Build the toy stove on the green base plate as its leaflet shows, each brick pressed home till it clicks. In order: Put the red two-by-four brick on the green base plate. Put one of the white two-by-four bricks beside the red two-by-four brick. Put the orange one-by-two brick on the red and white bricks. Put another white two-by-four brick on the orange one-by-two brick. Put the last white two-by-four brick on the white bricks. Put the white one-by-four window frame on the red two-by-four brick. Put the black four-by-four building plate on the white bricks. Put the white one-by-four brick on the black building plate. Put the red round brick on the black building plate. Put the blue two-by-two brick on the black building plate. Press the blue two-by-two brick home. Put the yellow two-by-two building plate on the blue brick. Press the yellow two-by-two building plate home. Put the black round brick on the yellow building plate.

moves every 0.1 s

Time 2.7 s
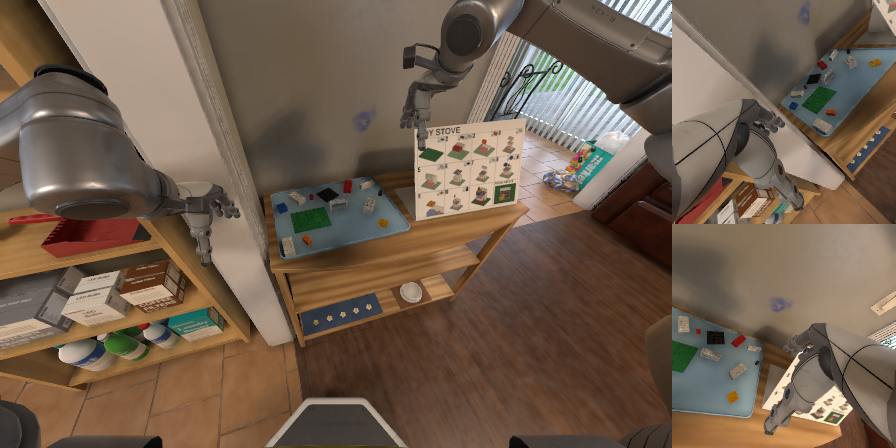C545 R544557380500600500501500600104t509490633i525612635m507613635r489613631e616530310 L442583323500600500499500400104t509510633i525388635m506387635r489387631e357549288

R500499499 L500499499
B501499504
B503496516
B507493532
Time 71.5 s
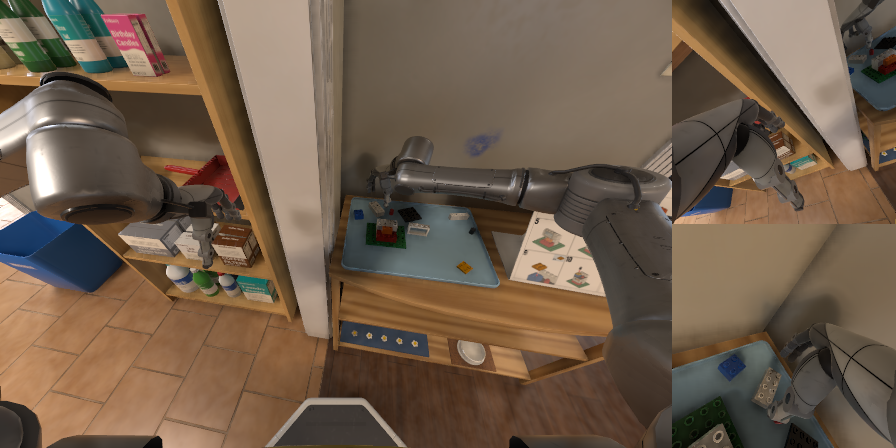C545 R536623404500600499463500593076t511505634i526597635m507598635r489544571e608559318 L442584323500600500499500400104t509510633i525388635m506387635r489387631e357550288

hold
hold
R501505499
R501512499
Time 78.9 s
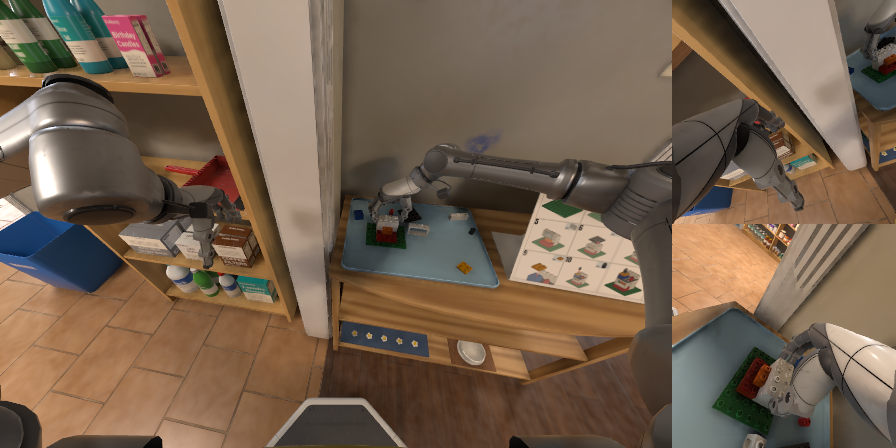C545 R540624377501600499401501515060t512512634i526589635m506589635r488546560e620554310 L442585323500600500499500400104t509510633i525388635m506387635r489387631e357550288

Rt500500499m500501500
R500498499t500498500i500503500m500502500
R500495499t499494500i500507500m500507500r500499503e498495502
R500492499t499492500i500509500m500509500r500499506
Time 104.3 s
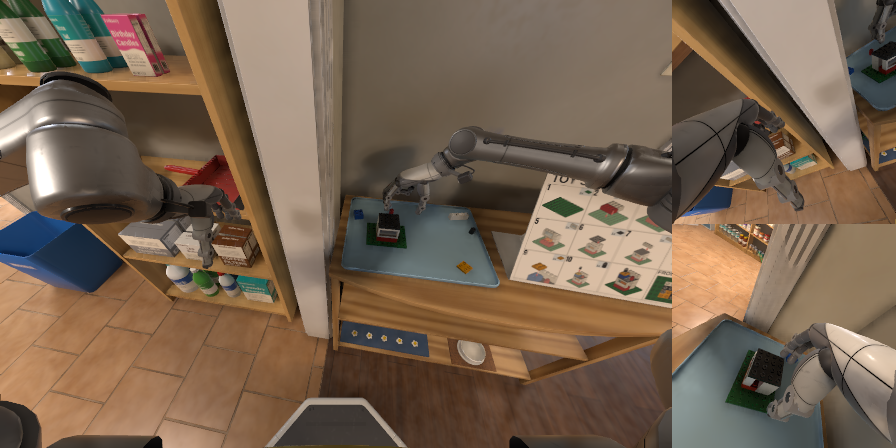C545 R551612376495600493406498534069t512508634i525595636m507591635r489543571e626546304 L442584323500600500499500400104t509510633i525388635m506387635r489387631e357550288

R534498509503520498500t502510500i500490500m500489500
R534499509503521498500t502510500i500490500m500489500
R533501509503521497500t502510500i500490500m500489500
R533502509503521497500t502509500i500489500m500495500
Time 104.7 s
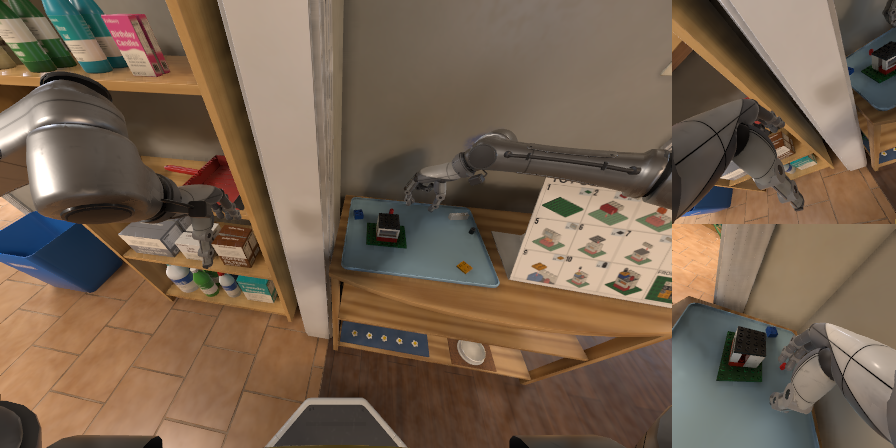C545 R565612380498600497420500560043t514520634i525582636m507577635r489543571e632543296 L442584323500600500499500400104t509510633i525388635m506387635r489387631e357550288

R533502509503521497500t502509500i500489500m500495500e509493487
R534503509502521497500t500503500i500494500m500497500e508494488
R533502509501521498500t500503500i500496500e506498491
R533504509501521499500i500497499e505502493
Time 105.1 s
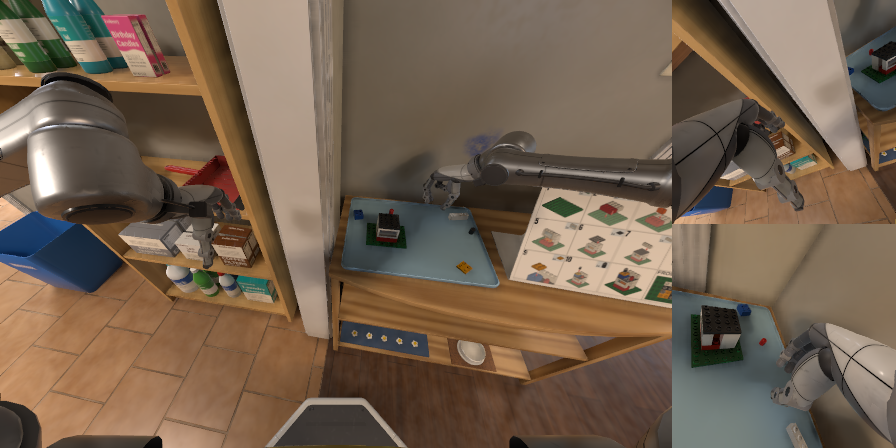C545 R579613385500600499442500581032t514526634i525574636m507574635r489543571e636540291 L442584323500600500499500400104t509510633i525388635m506387635r489387631e357550288

R533505510501521500500t501509498i500494498m500495498r500500498
R533505510501521500500t500502500i500500499m500499500r500500501
R533506510501521499500i500502500m500501500r500500501
R534507510500521499500i500503501
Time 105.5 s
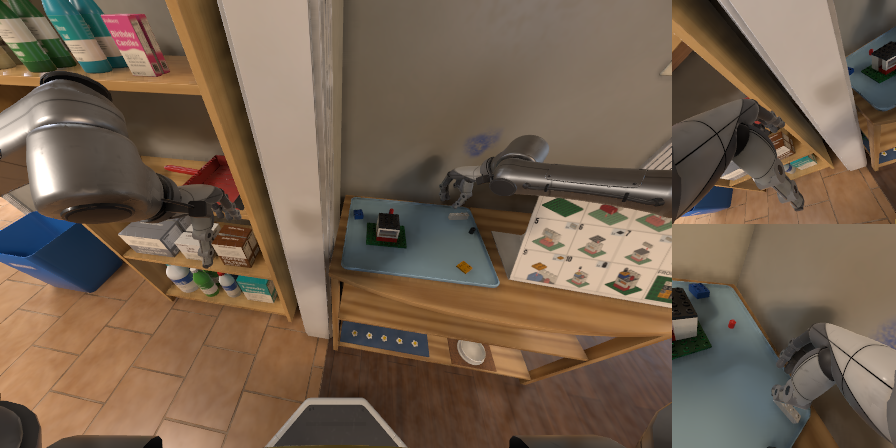C545 R593616389500600500468500595027t515529634i525573635m507573635r489543571e638542288 L442584323500600500499500400104t509510633i525388635m506387635r489387631e357550288

R534508510500520499500
R532509509501519500500
R527510508501515500500
R522511506500511499500
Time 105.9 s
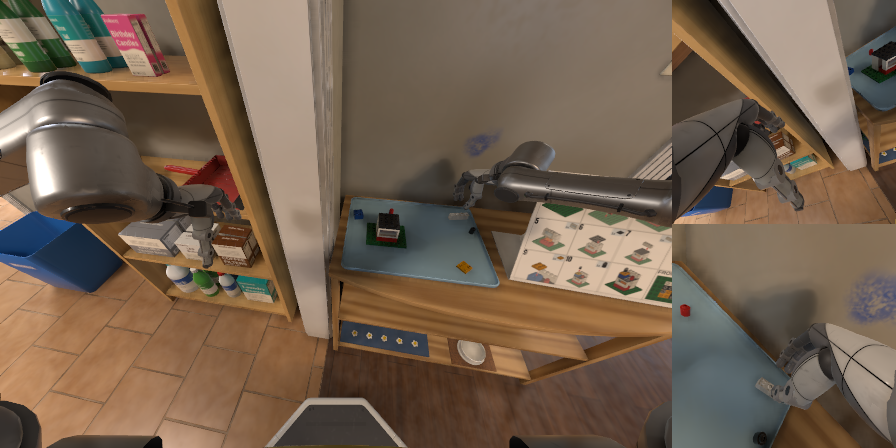C545 R605620393499600500492500600029t515528634i525573635m507573635r489543572e639546287 L442584323500600500499500400104t509510633i525388635m506387635r489387631e357550288

R515510504500506499500
R508509502500503499500
hold
hold
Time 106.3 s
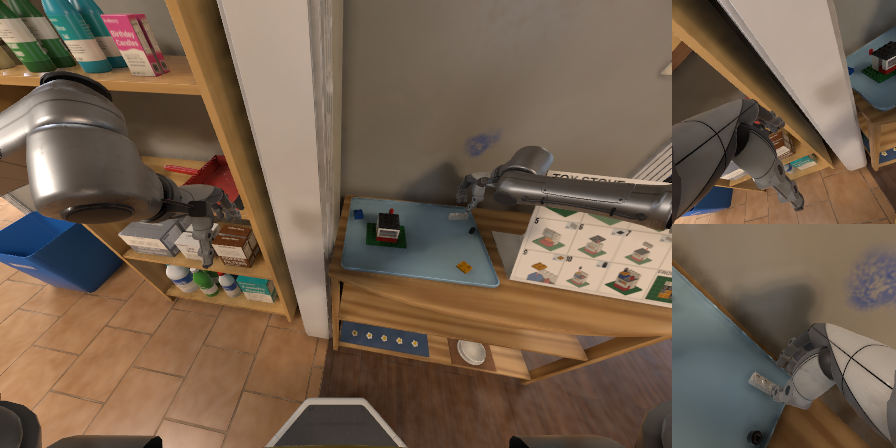C545 R608623394500600499496501600029t515528634i525573635m507573635r489543572e638548287 L442584323500600500499500400104t509510633i525388635m506387635r489387631e357550288

R500498499501500500500
hold
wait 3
R499499499
R498499499
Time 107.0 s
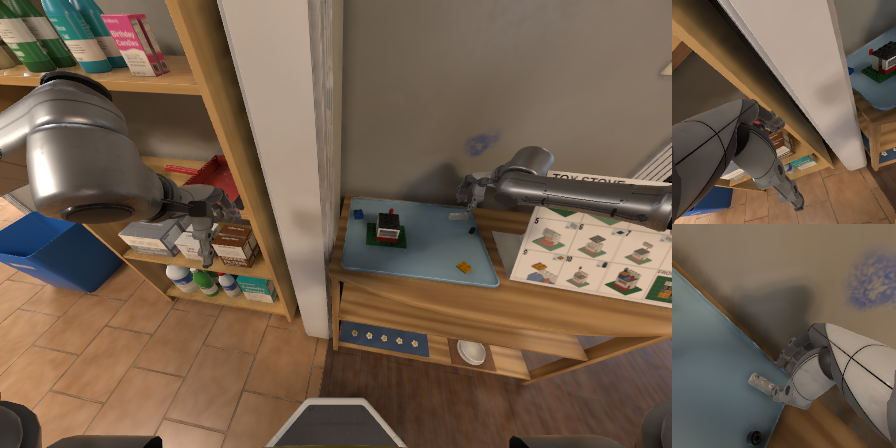C545 R608623394500600500496500600029t515528634i525573635m507573635r489543572e638548287 L442584323500600500499500400104t509510633i525388635m506387635r489387631e357550288

hold
hold
hold
R500505499
R500511499
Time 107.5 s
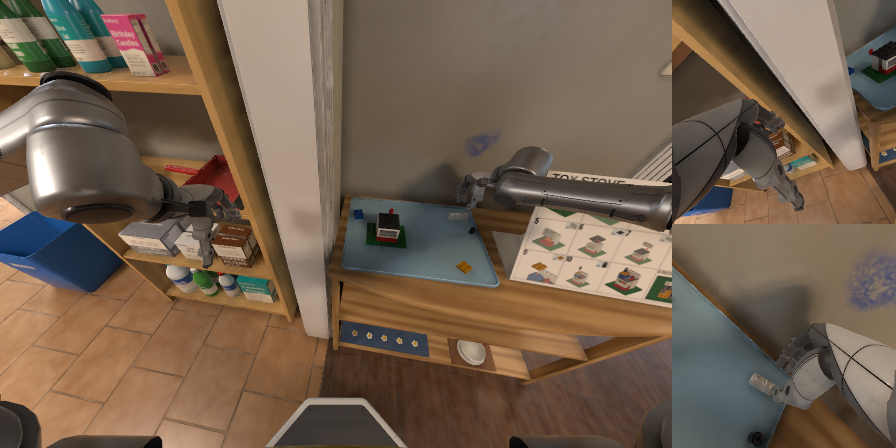C545 R608624394500600500496500600029t515528634i525573635m507573635r489543572e638549288 L442584323500600500499500400104t509510633i525388635m506387635r489387631e357550288

R500516498e497507504
R500517498
R499516498
R499514499
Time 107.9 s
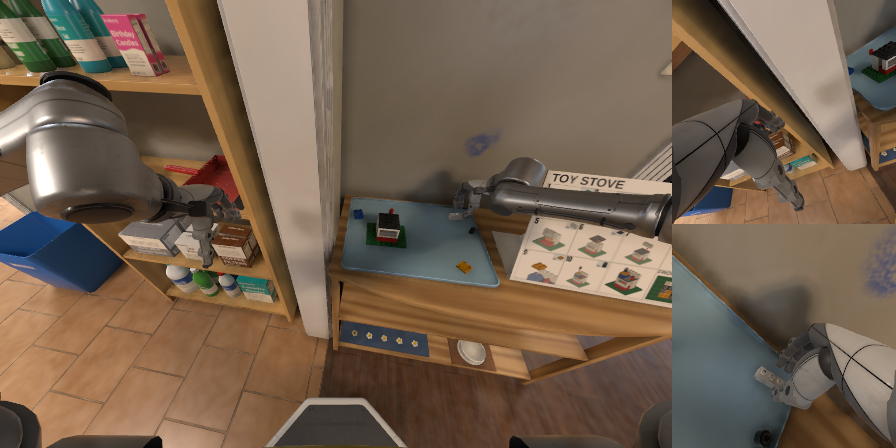C545 R608631393500600500496500600029t515528634i525573635m507573635r489543572e638552288 L442584323500600500499500400104t509510633i525388635m506387635r489387631e357550288

R499510499
R500507499
hold
hold
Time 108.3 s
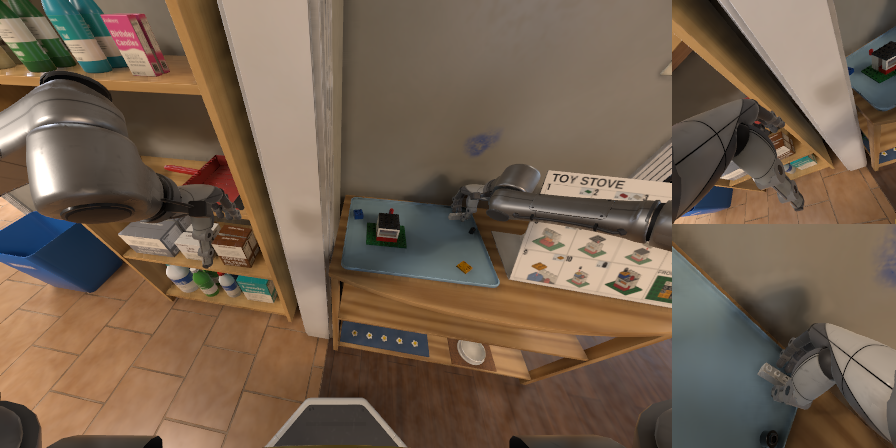C545 R608635394500600500496500600029t515528634i525573635m507573635r489543572e637554289 L442584323500600500499500400104t509510633i525388635m506387635r489387631e357550288

hold
Rt501504500i500497500m500497500
Rt501506500i500496500m500496500
Ri500495500m500496500
Rt501504500i500495500m500495500
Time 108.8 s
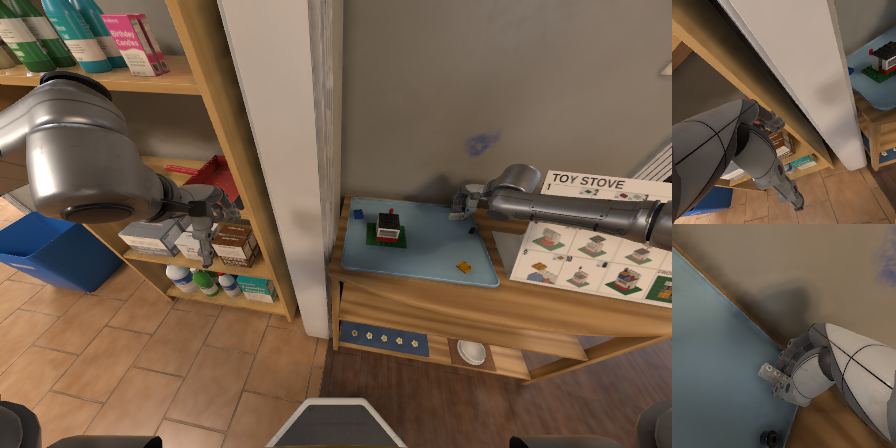C545 R608634394500600500496500600021t516532634i525570635m507570635r489543572e637554289 L442584323500600500499500400104t509510633i525388635m506387635r489387631e357550288

Rt501504500i500495500m500495500
Ri500495500m500495500
Rt501504500i500495500m500495500
Rt500503499i500498499m500499499
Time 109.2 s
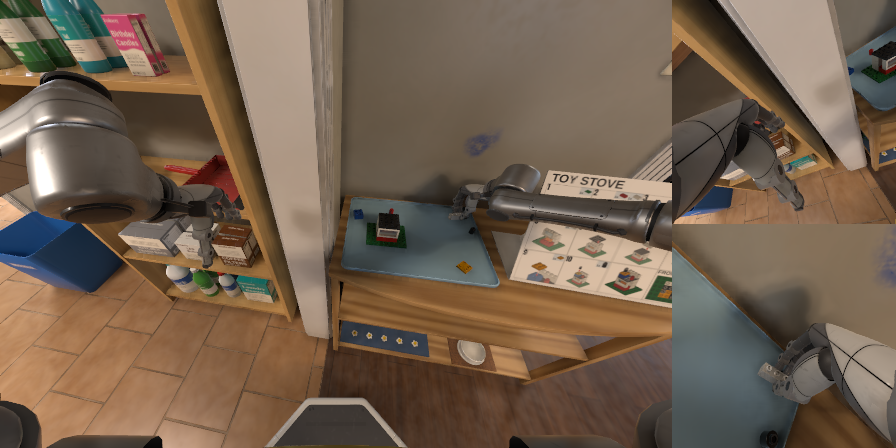C545 R608634394500600500496500600013t516535635i526564636m507565636r489543572e637554289 L442584323500600500499500400104t509510633i525388635m506387635r489387631e357550288

Rt501513496i499495498m499495498r500500498
Rt502522492i498491497m499492496r500500497
Rt502524491i498489496m499490495r500500497
R499498499t502523491i498487495m500489495r500500497
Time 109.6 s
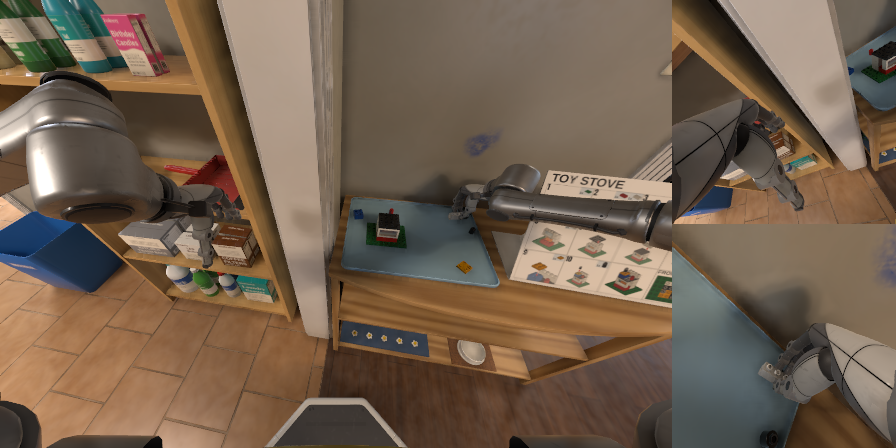C545 R608634394500600500496500600010t516538634i526565636m506565635r489544569e637554289 L442584323500600500499500400104t509510633i525388635m506387635r489387631e357550288

R499495499t502522491r500500497
R500490499t502523491r500500497
R495484498t502523491r500500497
R486479496t502523491r500501497
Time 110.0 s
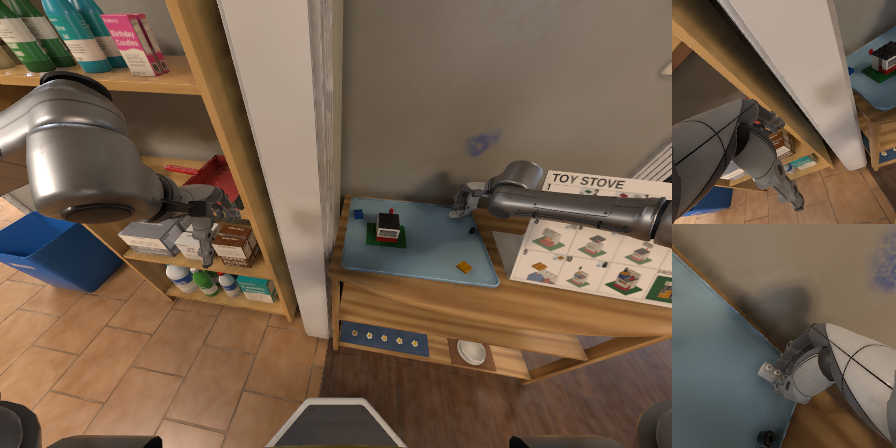C545 R607631393500600500496500600010t516538634i526564635m507564635r489544565e638552288 L442584323500600500499500400104t509510633i525388635m506387635r489387631e357550288

R473476493500501500500t502523491r500501497
R461476491500503500500t502523491r500501497
R451477489500504500500t502523491e494494510
R446479488499504500500t502523491r500501498
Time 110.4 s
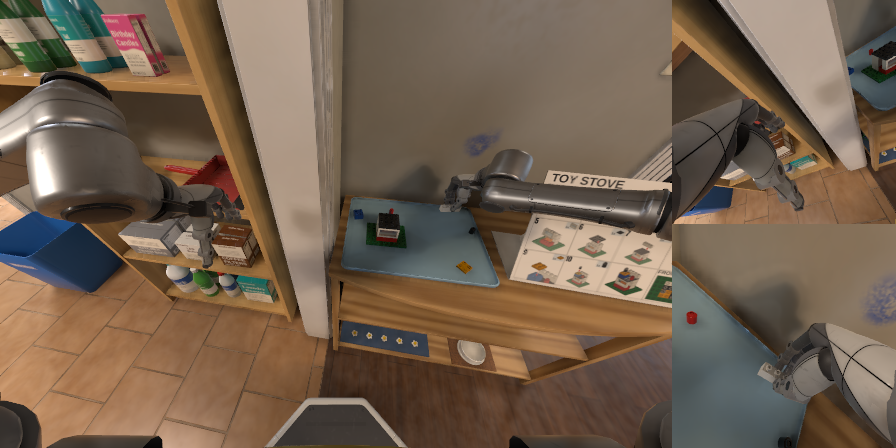C545 R593622390500600501500499600010t516538634i526564635m507564635r489545561e637550289 L442584323500600500499500400104t509510633i525388635m506387635r489387631e357550288

R444481487499504500500t502523491
R443482487499504500500t502523491r500502499
R442484487500505500500t502523491e481501525
R442485487500505500500t502523491e478501528
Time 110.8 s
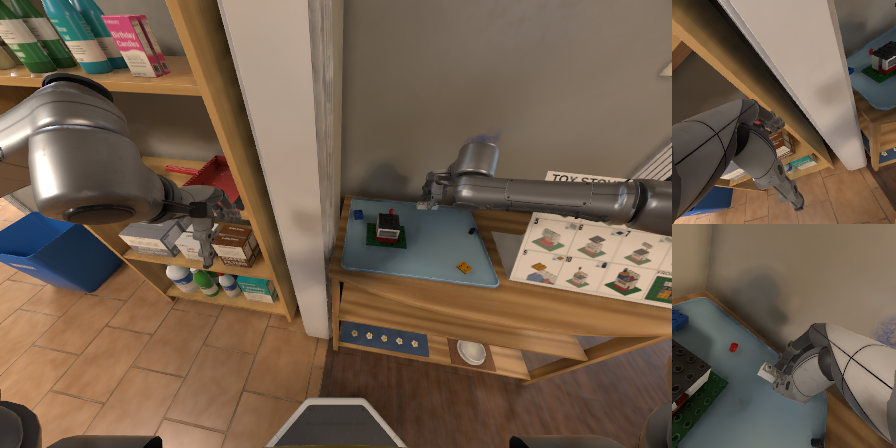C545 R570615386500600500507500600010t516538634i526564635m507564635r489547560e632549297 L442584323500600500499500400104t509510633i525388635m506387635r489387631e357550288

R443488487500504500500t502523491e475501529
R446491487499504500500t502523491
R452496489499503500500t502523491
R462502491500502500500t502523491
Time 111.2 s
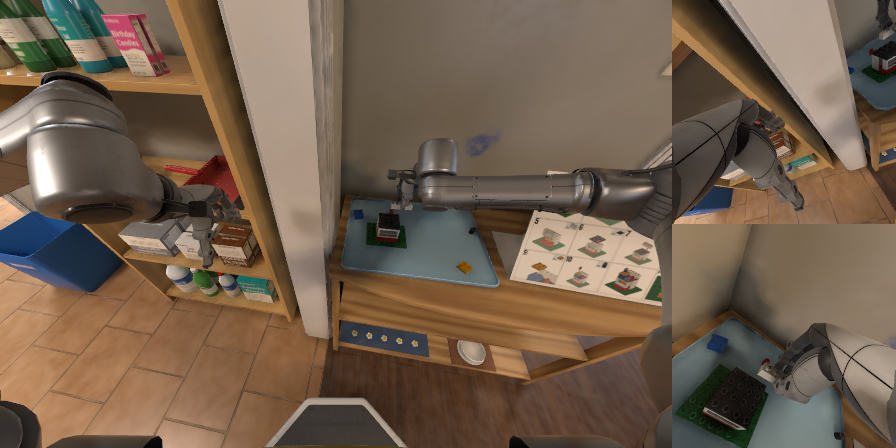C545 R550612381500600500512500599010t516538634i526564635m507564635r489547560e621551308 L442584323500600500499500400104t509510633i525388635m506387635r489387631e357550288

R475506494500501500500t502523491
R488509496t502523491
R497507498t502523491
Rt502523491
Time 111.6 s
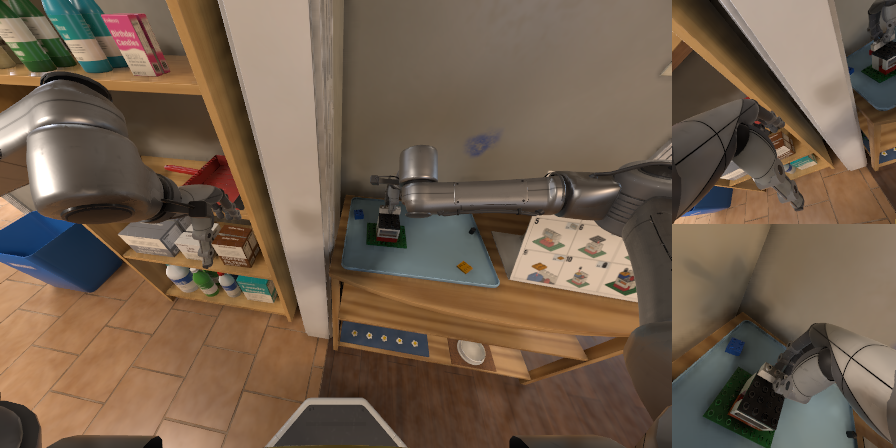C545 R541615380500600500514500599010t516538634i526564635m507564635r489547560e617554312 L442584323500600500499500400104t509510633i525388635m506387635r489387631e357550288

Rt502523491
R500499499t502523491
Rt502523491
R500500498501501500500t502523491
R500501497503502499500t502523491
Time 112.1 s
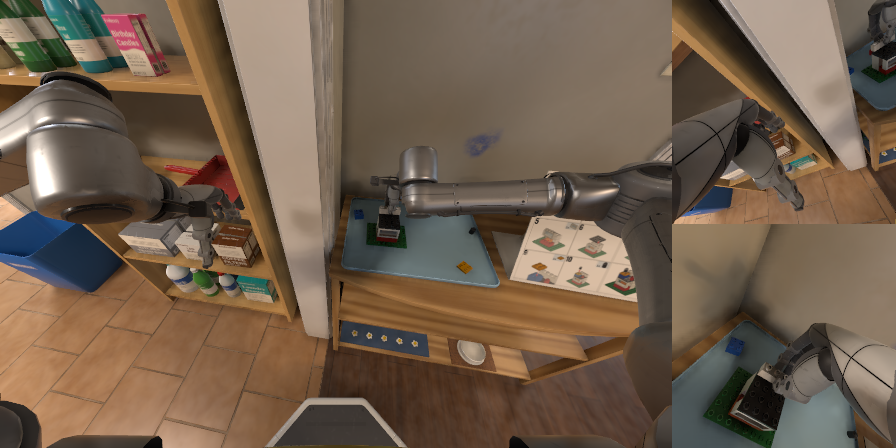C545 R541615380500600500514500599010t516538634i526564635m507564635r489547560e617554312 L442584323500600500499500400104t509510633i525388635m506387635r489387631e357550288

R500502496503503499500t502523491
Rt502523491
R501502499t502523491
R501502500t502523491
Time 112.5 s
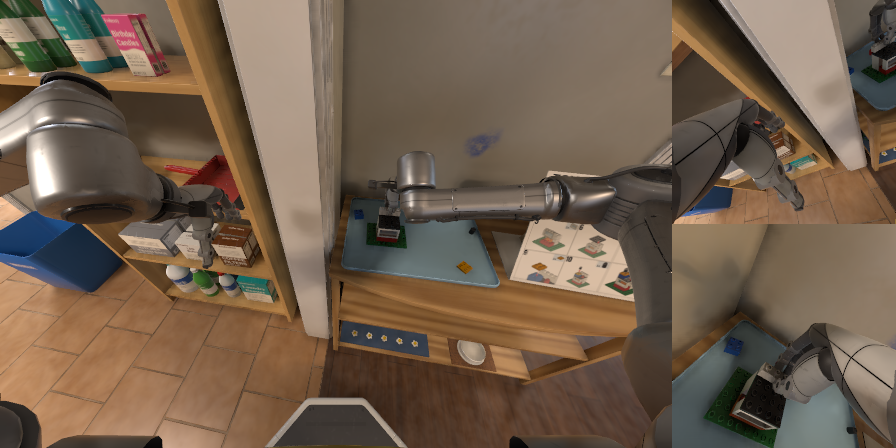C545 R541616379501600503517497599010t516538634i526564635m507564635r489547560e617555312 L442584323500600500499500400104t509510633i525388635m506387635r489387631e357550288

R501503499t502523491
R500504499t502523491
R500506499t502523491
R501507499t502522491
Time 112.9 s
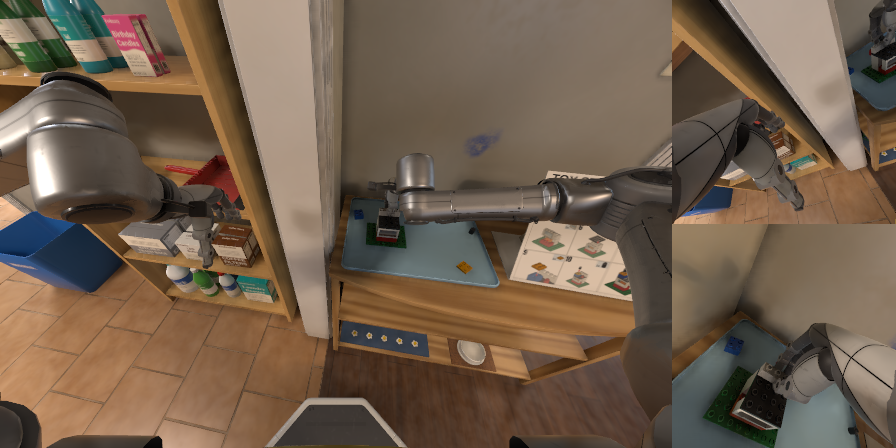C545 R541617379501600503517497599010t516538634i526564635m507564635r489547560e617556312 L442584323500600500499500400104t509510633i525388635m506387635r489387631e357550288

R501509499t502523491
R501510499t502522492
R501509499t502523492
Rt502523492
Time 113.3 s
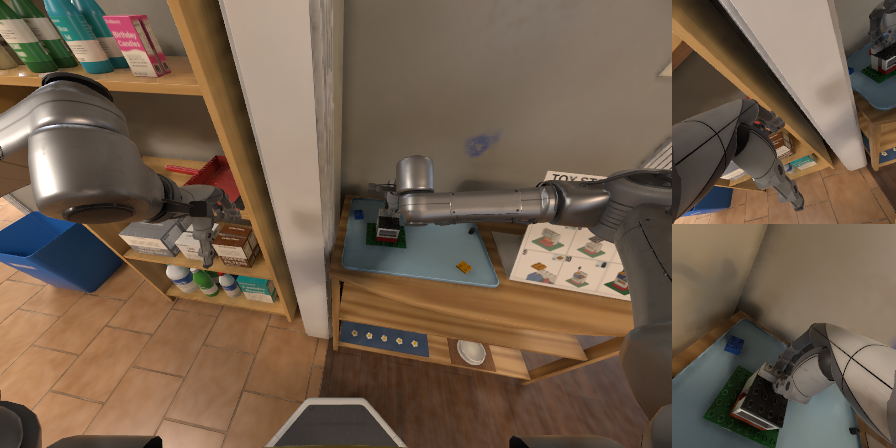C545 R541618380501600504517496599010t516538634i526563635m507564634r489547560e617557313 L442584324500600500499500400104t509510633i525388635m506387635r489387631e357550289

R501507499t502523491i498489496
R501504499t502523491
R501502499t502523491
Rt502523491
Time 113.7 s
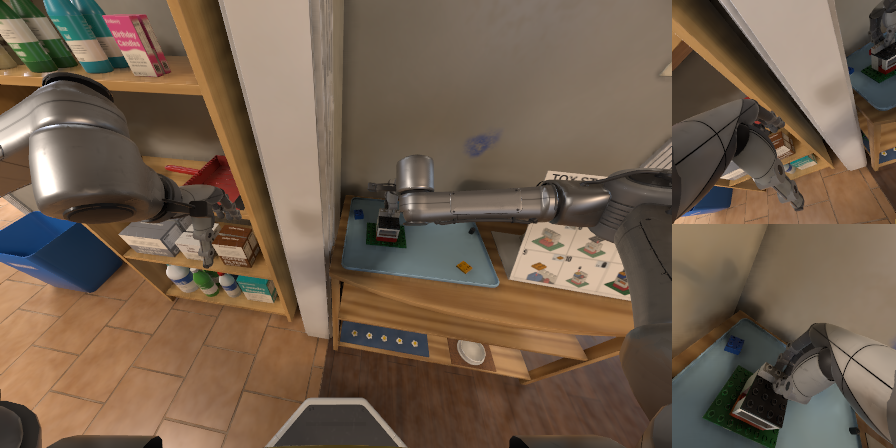C545 R541617380501600503517497599010t516537634i526563635m507564634r489547560e617557312 L442584324500600500499500400104t509510633i525388635m506387635r489387631e357550288

Rt502523491
Rt502523491
Rt502523491
R500502499t501512496i499494498m499495498
R500500499t500500501i500499500m500499500e498495502
R500499499t500499500i500501500m500501500e499497501
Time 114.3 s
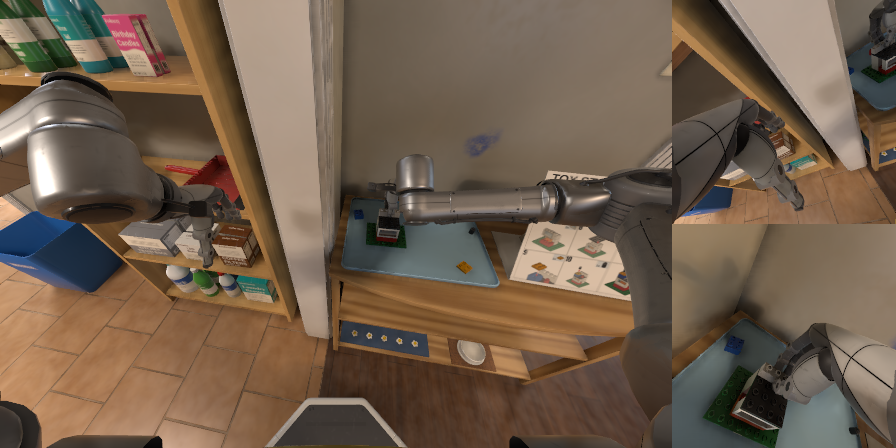C545 R541617379501600503517497599011t516537634i526563635m507564635r489547560e616556312 L442584324500600500499500400104t509510633i525388635m506387635r489387631e357550288

Re499498501
Rt500500499i500501500m500501500
R501499498i500501500m500501500
Rt499496500i500505500m500505500
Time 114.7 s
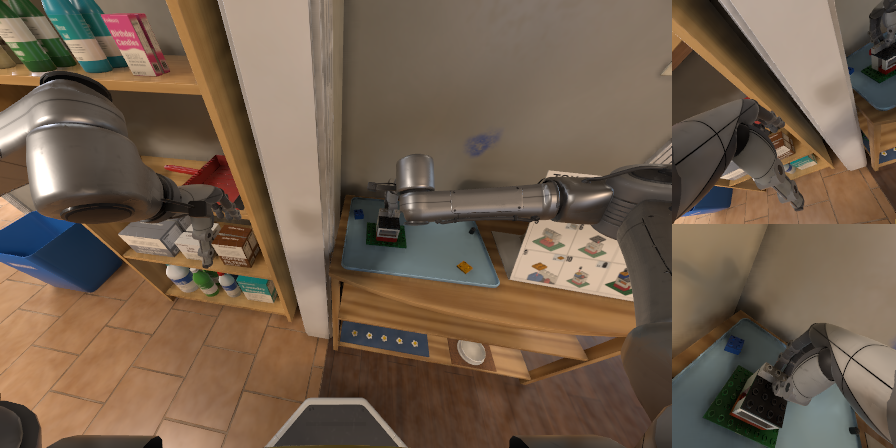C545 R541617379501600503517497599014t516535634i526565635m507566635r489547560e617555312 L442584323500600500499500400104t509510633i525388635m506387635r489387631e357550288

Rt499495500i499507500m500506500r500498505
Ri499505500m500504500
Rr500499506
R500495499t500498500i500501500m500501500r500499506
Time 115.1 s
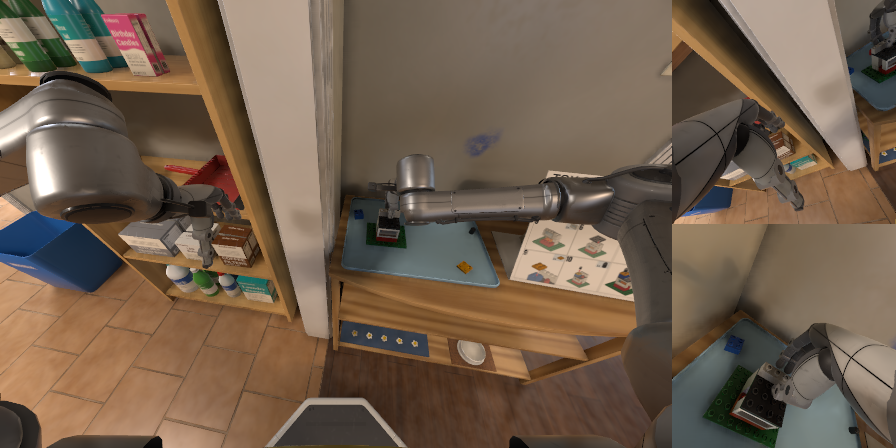C545 R541617379501600503517497599025t515530634i526571635m507571635r489545565e617555312 L442584323500600500499500400104t509510633i525388635m506387635r489387631e357550288

R500488499r500499505
R501480502500498500500r500499504
R504475508500495500500
R507483517500489500500
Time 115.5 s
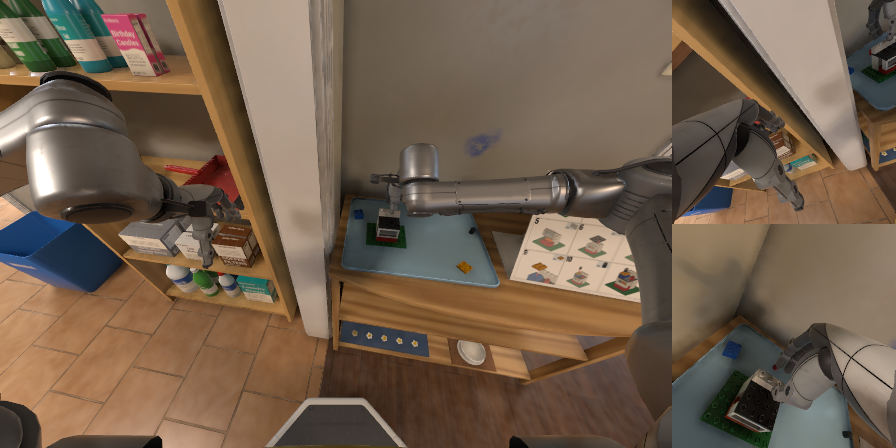C545 R542611380501600503513497599027t515529634i526572635m507572635r489544571e617551312 L442584323500600500499500400104t509510633i525388635m506387635r489387631e357550288

R511498526500481500500
R513512531500476500500
R514521532499476500500
R513524528499479501500
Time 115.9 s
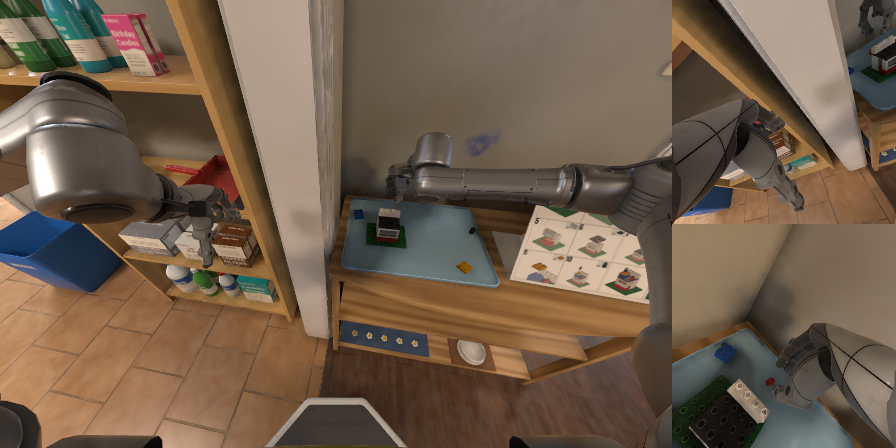C545 R546612391501600502488498599027t515529634i526572635m507572635r489544571e619551310 L442584323500600500499500400104t509510633i525388635m506387635r489387631e357550288

R510524522499483501500
R507520516500488501500e494504505
R504515510500493500500e494503504
R503509505500497500500
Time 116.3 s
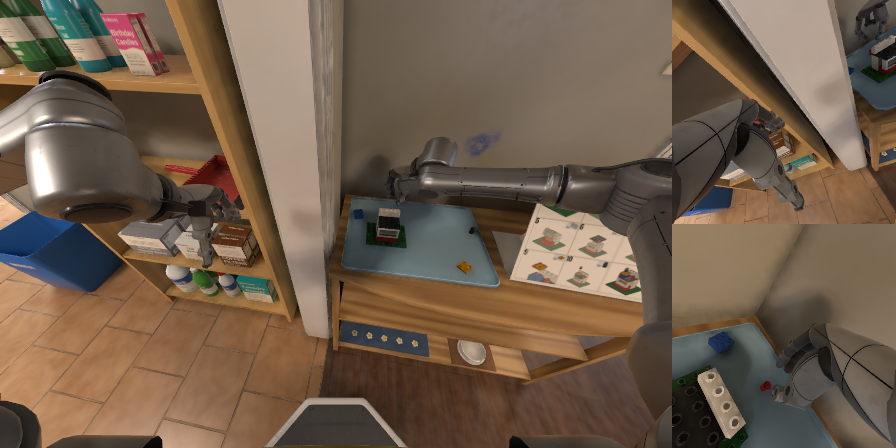C545 R549622400500600500466500594027t515529634i526572635m507572635r489544571e617553311 L442584323500600500499500400104t509510633i525388635m506387635r489387631e357550288

hold
hold
R500499499501500500500
hold
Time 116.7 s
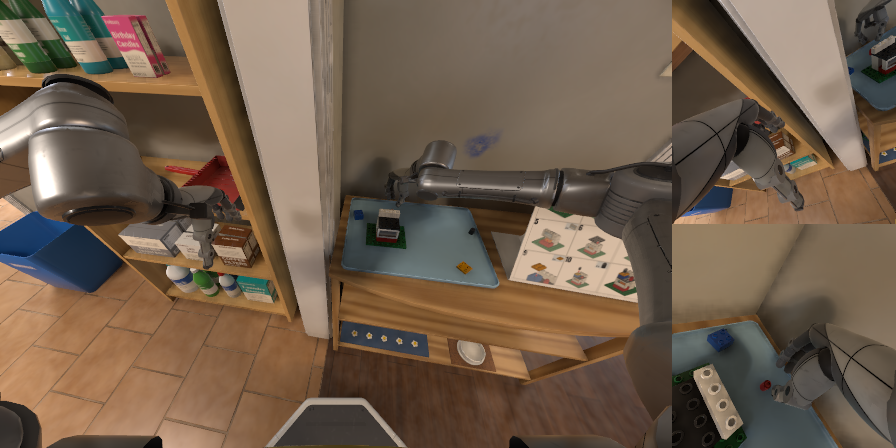C545 R550624400500600500465500594027t515529634i526572635m507572635r489544571e617554311 L442585323500600500499500400104t509510633i525388635m506387635r489387631e357550288

hold
R500505499
R500511498
R499517498
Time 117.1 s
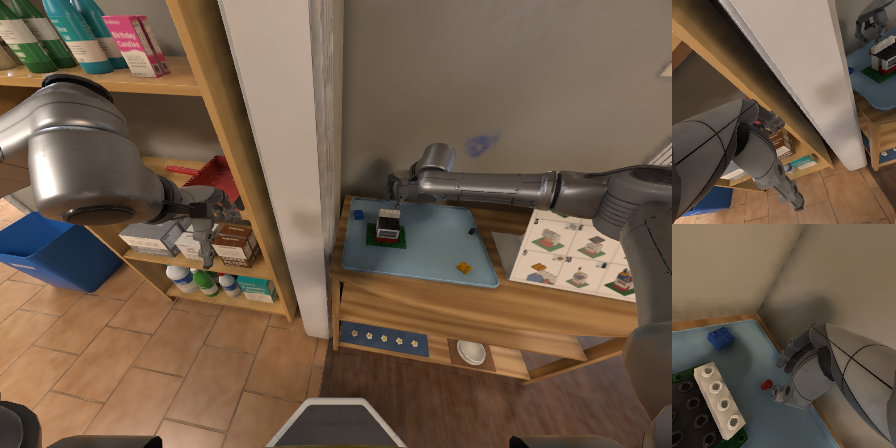C545 R550626400500600500465500594027t515529634i526572635m507572635r489544571e617556312 L442585323500600500499500400104t509510633i525388635m506387635r489387631e357550288

R500518498
R500516498
R500513498
R500510499
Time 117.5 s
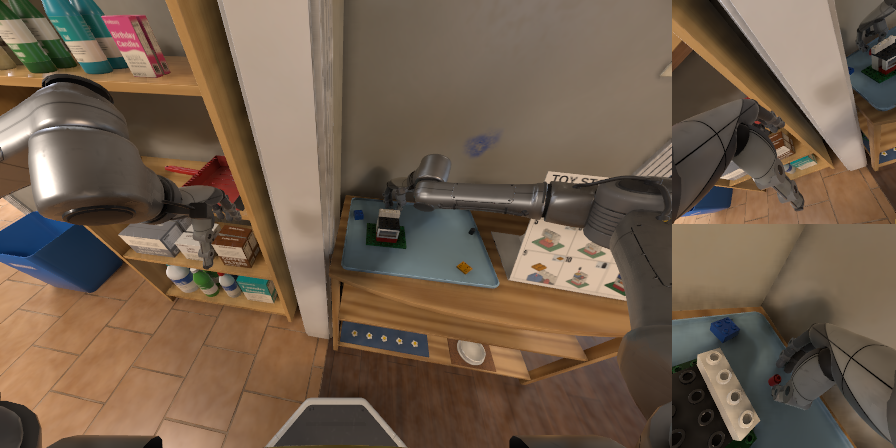C545 R550632400500600500465500594027t515529634i526572635m507572635r489544571e616561311 L442585323500600500499500400104t509510633i525388635m506387635r489387631e357550288

R500507499
hold
hold
hold
hold
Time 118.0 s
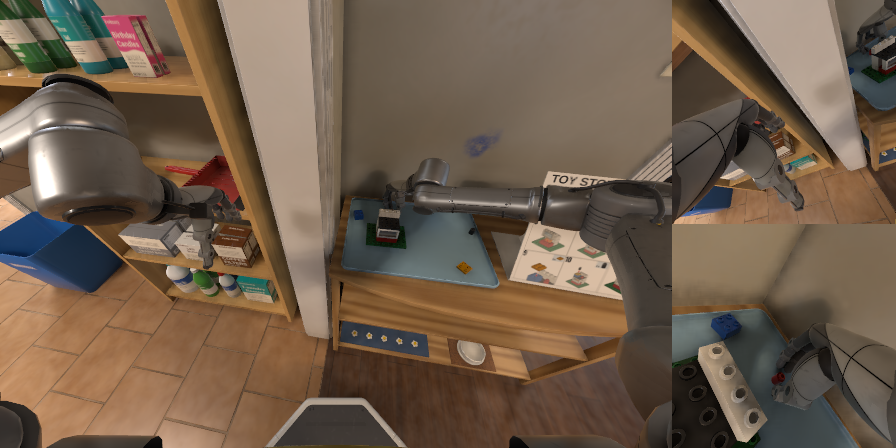C545 R549635400500600500465500594027t515529634i526572635m507572635r489544571e616562312 L442585323500600500499500400104t509510633i525388635m506387635r489387631e357550288

hold
R501500499
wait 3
Rt500502500i500497500m499497500
Rt501504500i500496500m499496500
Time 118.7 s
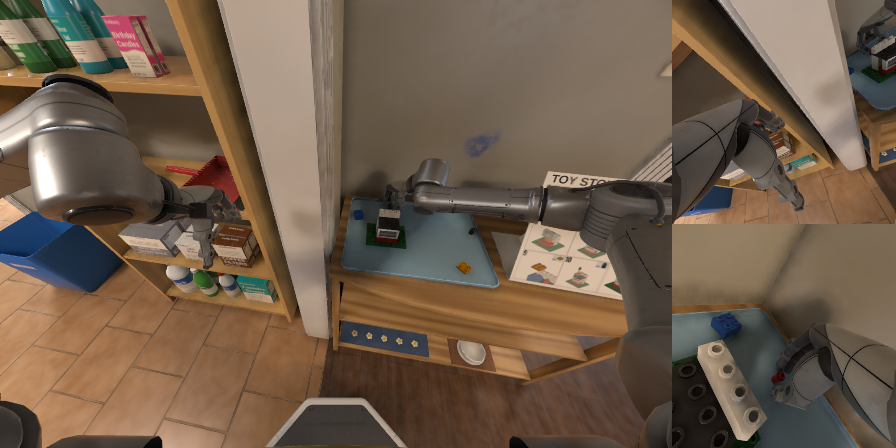C545 R550635400500600500465500594025t515530634i526571635m507571635r489544571e616562311 L442585323500600500499500400104t509510633i525388635m506387635r489387631e357550288

Ri500496500m500496500
Rt500503500i500496500m500496500
Rt500503500i500496500m500496500
Ri500496500m500496500
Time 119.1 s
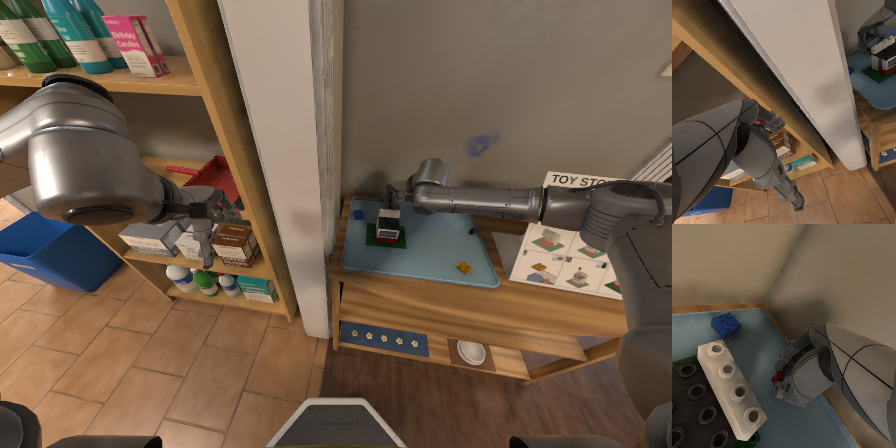C545 R550635400500600500465500594015t516534634i526566635m507566635r489544571e616562311 L442585323500600500499500400104t509510633i525388635m506387635r489387631e357550288

Rt500503500i500495500m500496500
Rt500503500i500495500m500496500
Ri500495500m500496500
Rt500499500i499500500m500496500
